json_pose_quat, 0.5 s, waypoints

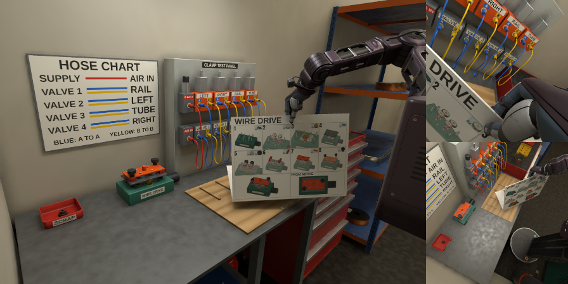R 487 -180 331, 0 -1 -100, 89 -45 0, 0, tips 13 30 104, 20 41 105, 3 40 103, -9 36 47, -18 35 43. Base. Camera -2 538 497, 75 -59 -30, -60 -80 4
{"arm": {"position": [0.487, -0.180, 0.331], "rotation": [0.002, 0.852, 0.524, -0.004], "gripper": 0.000, "thumb": [0.013, 0.030, 0.104], "index": [0.020, 0.041, 0.105], "middle": [0.003, 0.040, 0.103], "ring": [-0.009, 0.036, 0.047], "little": [-0.018, 0.035, 0.043]}, "base": [0.000, 0.000, 0.000]}

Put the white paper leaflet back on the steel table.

{"arm": {"position": [0.497, -0.071, 0.332], "rotation": [0.000, 0.802, 0.598, 0.000], "thumb": [0.015, 0.049, 0.097], "index": [0.017, 0.030, 0.100], "middle": [0.004, 0.034, 0.100], "ring": [-0.009, 0.035, 0.047]}}
